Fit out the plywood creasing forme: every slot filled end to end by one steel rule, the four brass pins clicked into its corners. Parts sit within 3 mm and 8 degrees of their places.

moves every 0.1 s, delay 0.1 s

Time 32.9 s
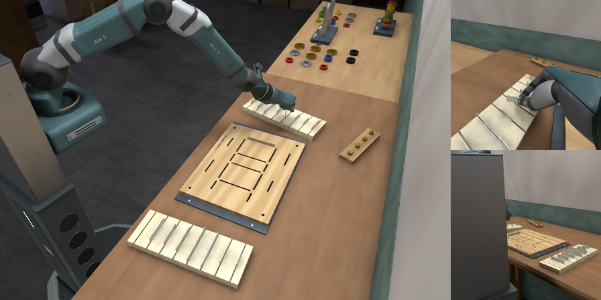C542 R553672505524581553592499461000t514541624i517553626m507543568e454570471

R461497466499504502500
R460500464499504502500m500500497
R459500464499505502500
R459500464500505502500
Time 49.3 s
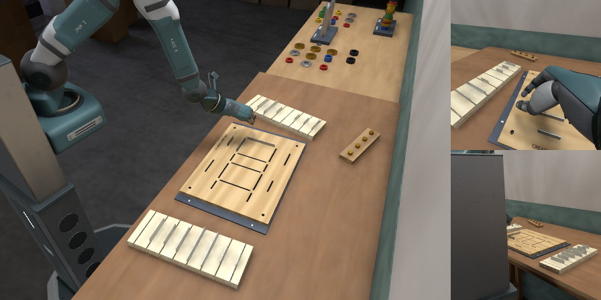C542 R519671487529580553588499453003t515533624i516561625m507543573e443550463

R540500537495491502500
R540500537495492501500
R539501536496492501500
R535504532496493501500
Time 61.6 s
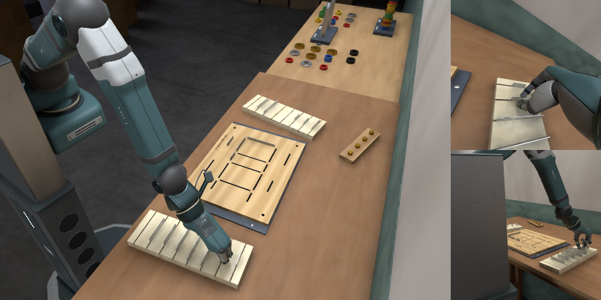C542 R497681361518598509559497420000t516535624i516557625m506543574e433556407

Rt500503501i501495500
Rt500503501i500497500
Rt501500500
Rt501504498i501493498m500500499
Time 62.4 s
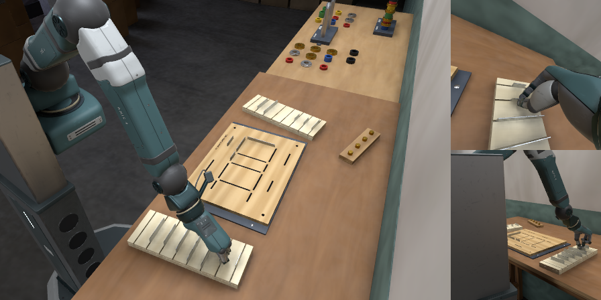C542 R498681361518598509559496420000t514538624i517551625m506543572e433556407

Ri502488496m500500497
Rm500500497
R500498501
R500491501t503511497m500500497
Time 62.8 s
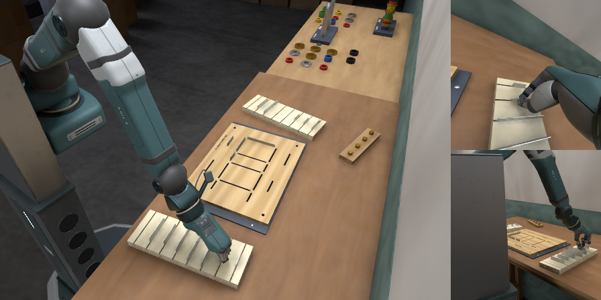C542 R498681361518598509559496420000t514539623i517551626m506544569e433556407

R500483502500500500500
R505478510500498499500i502490496m500500497
R513478521500496499500
R520485532501495499500
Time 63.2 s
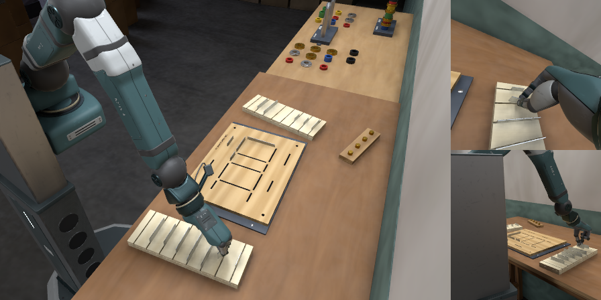C542 R498675363518598509560496420000t515538624i517550625m506544565e431552410

R524492540501494498500m500501498
R526497544501493498500
R526499545501493498500
R526500545501493498500
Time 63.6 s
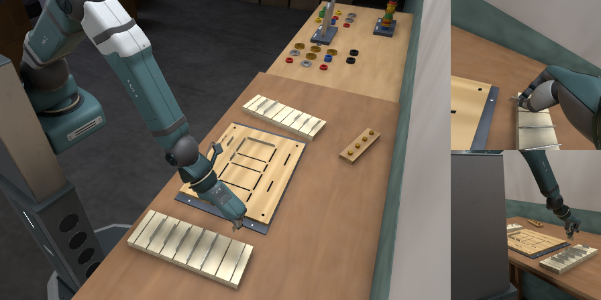C542 R508671379520597512567496426000t515537624i518548625m506544563e433549418

R527501545502493498500
R527500546502493498500
R527500546501492498500
R526501544501493497500t503513495i501493497
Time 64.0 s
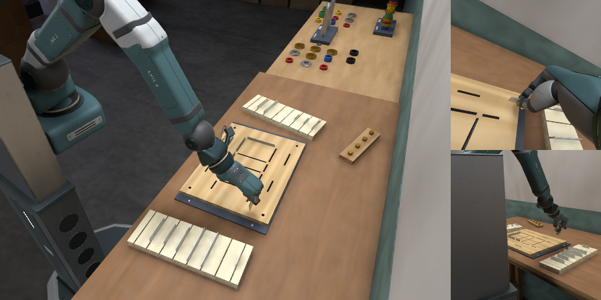C542 R519671398521596516575495434000t515537624i518548625m506545562e438550426

R525503542502494498500
R521507537502495498500
R517511530501496498500
R510513519501497499500
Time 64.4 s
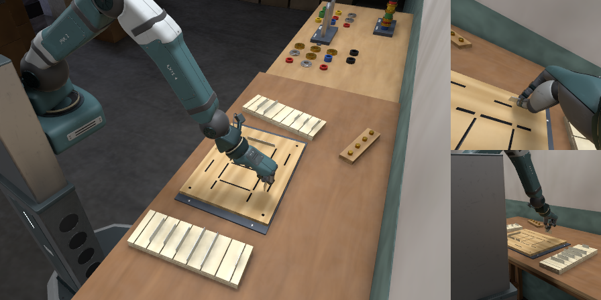C542 R528672413522596520580494440000t515537624i518549625m506545562e444553433

R505513510
R502508504
hold
R500500500
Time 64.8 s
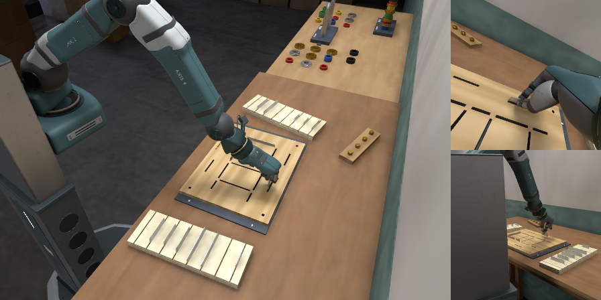C542 R532677420522595522582494443000t515537624i518549625m506545562e447557434

hold
hold
R500500499501501501500
R500500499503503502500
R501500498505505504500
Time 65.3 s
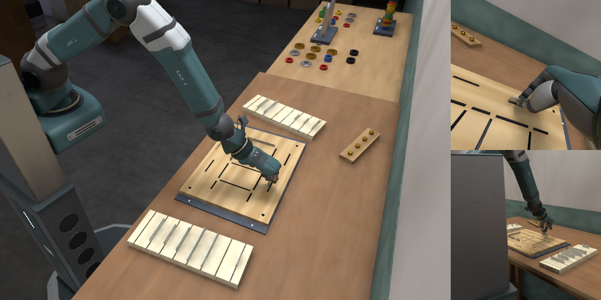C542 R532678420522595522582495443000t515537624i518549625m506545562e447557434

R501501497506506505500t504514496
R502501496506506505500
R501501497506506505500
R501502498504505504500
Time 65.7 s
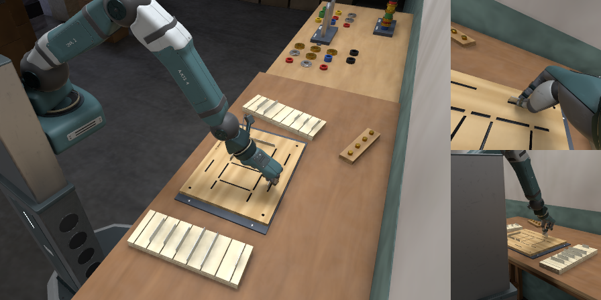C542 R532678419518594528577505436000t516537624i518549625m506545562e447558434

R500503498503503502500
hold
hold
R500500500500500500500
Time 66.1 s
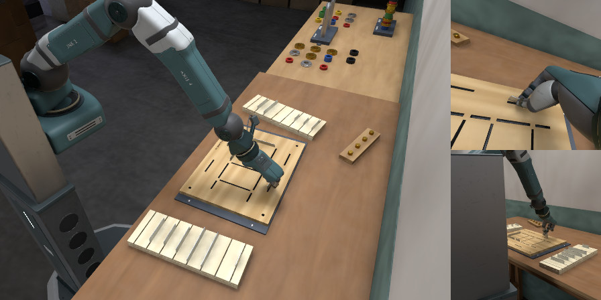C542 R532679419516593532573511433000t516537625i518549625m506545562e448558433

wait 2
R500499501499498501500
R501499501498496501500
R501499501497496500500
R500500501497496500500
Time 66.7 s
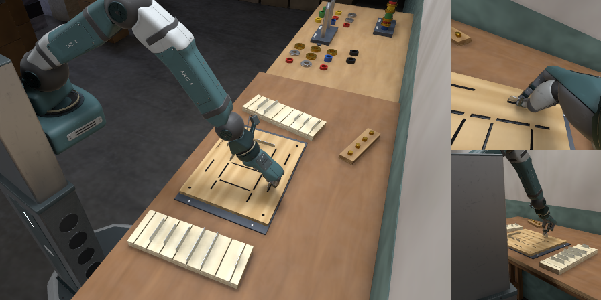C542 R532679419514594531574511434000t516537625i518549625m506545562e448558433

R500500501
hold
R500502500
R500504500
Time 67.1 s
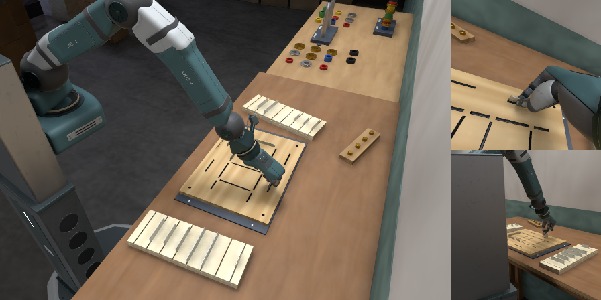C542 R533679419513595529577509437000t516537625i518549625m506545562e448558433

R500504500
R500504500
R499505499
R500506500
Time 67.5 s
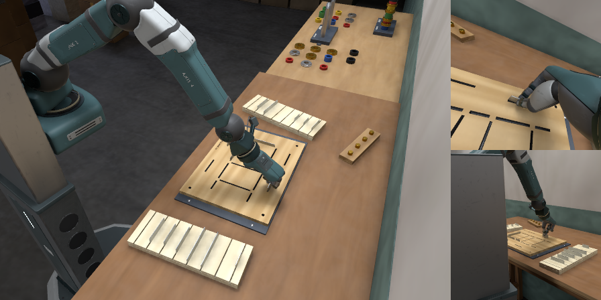C542 R533680419513595529577509437000t516537625i518549625m506545562e449560433

R501505501
R501503502
hold
R500500501
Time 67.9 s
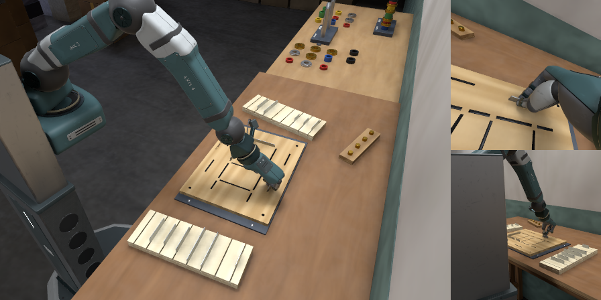C542 R533682419513595529577509437000t516537625i518549625m506545562e450561433

R500500501500500500500
hold
hold
hold
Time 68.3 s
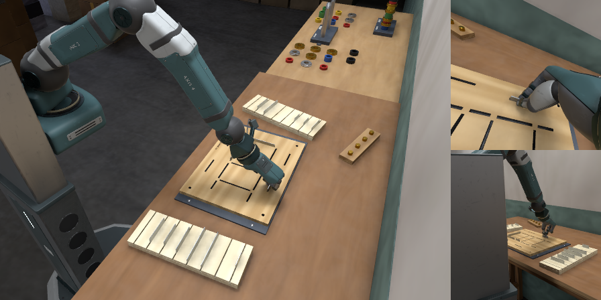C542 R533683419513595529577509437000t516537625i518549625m506545562e450561433

Rt501507498i500497499
R500499500t499500500i500501500
Rt500498500i500502501
Rt501496500i500504501
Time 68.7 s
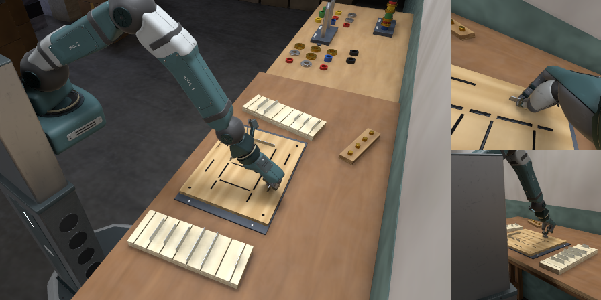C542 R533682419513595529577509437000t515536625i518549625m506545562e450561433

Rt501492499i499513501m500499503
Rt501492500i498515500m500499506
Rt500496500i498510500
Rt499503500i498503499m500500504
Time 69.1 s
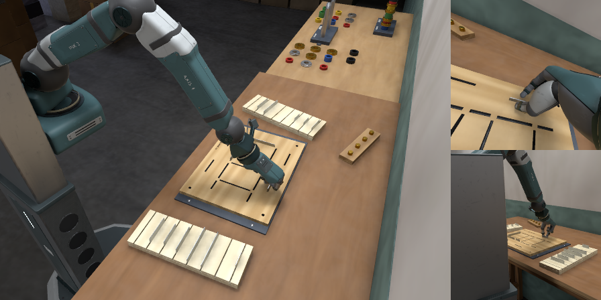C542 R533682419513595529577509437006t516529624i517558626m506544565e450561433

Rt499505500i499499500m500500502
Rm500500502
Ri500499500m500500502
Rm500500502
R500497500m500500502
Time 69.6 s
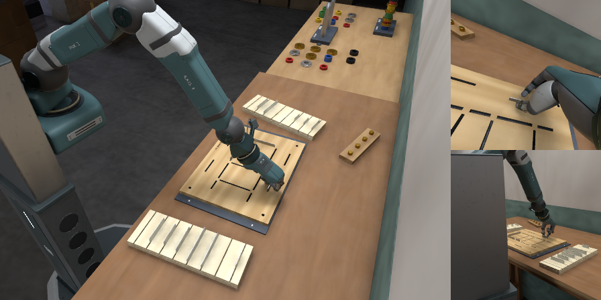C542 R533682419513595529577509437005t515533625i515561626m506543570e450561433

R500488500m500500502
R499479497m500500502
R493475485498500500500m500500502
R486476470496501500500m500500502
